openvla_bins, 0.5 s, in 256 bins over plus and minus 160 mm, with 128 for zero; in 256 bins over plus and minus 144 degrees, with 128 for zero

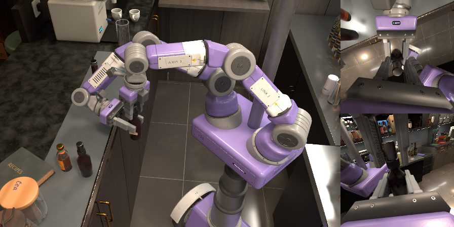R -120 36 1109, 89 41 -21, -44 61 -66, 42. L -124 -7 1074, -12 68 73, 60 -53 59, 39. Camera 890, 2 -73 -68

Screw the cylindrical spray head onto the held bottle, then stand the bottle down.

128 128 128 128 128 128 88 128 129 129 125 129 124 0
